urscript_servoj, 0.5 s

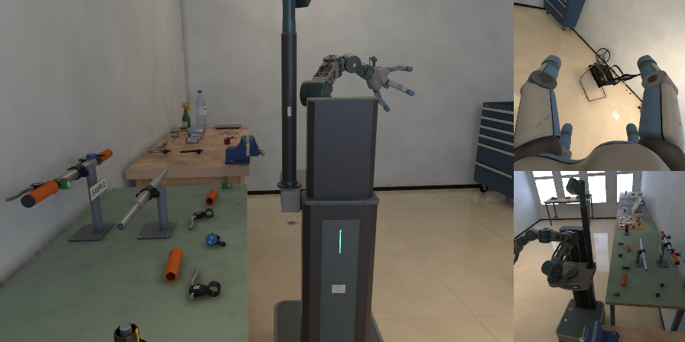R joints 11 16 -61 134 52 37 83, 297 -317 403, 30 -85 -43, -95 -27 -12, 160, tips 0 -93 158, 93 0 158, 0 93 158, -93 0 158. Torso joints 588. Base. Camera -1402 213 496, 97 5 -26, 4 -100 -2
servoj([0.1865, 0.2724, -1.0636, 2.3435, 0.9081, 0.6404, 1.4488])
rq_move(0)
set_thumb([0.000, -0.093, 0.158])
set_index([0.093, 0.000, 0.158])
set_middle([0.000, 0.093, 0.158])
set_ring([-0.093, 0.000, 0.158])
set_torso([0.588])
set_base([0.000, 0.000, 0.0000])

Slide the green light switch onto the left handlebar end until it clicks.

servoj([0.1885, 0.2703, -1.0657, 2.3438, 0.9072, 0.6419, 1.4479])
set_base([-0.132, 0.001, -0.0139])
